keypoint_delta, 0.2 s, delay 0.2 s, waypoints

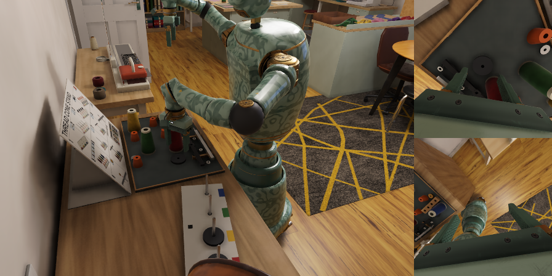R -175 371 1473, 0 100 0, 8 0 100, 110. L -103 590 867, 0 100 0, -85 0 52, 67. Base. Camera 666, 0 54 84, 100 -1 0

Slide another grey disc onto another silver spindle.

R500500500 L501515499496500502503501497 B500500500
